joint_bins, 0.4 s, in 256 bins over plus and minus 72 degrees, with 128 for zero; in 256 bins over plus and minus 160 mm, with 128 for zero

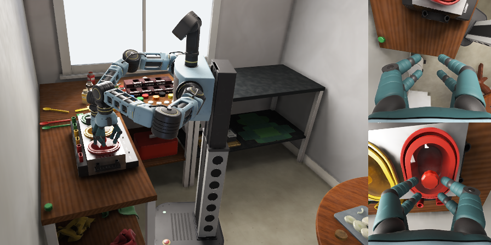R joints 98 -8 -115 63 -72 70 144, 487 83 155, 2 0 -100, -21 98 0, 41, tips 18 -28 131, 19 29 131, -19 25 130, -19 -25 131. L joints 112 69 -103 116 -80 93 -108, 418 281 278, -1 0 -100, -90 -43 1, 31, tips 18 23 131, 19 -24 131, -19 -23 131, -19 23 131. Torso joints 752. Base. Camera 258 1417 1013, -12 -86 -49, -99 10 6

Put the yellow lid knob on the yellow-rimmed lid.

129 128 129 129 129 129 128 100 129 125 128 128 131 128 128 132 128 128 124 128 128 128 128 128 128 128 128 71 128 128 128 128 128 128 128 128 128 128 128 128 128 128 128 128
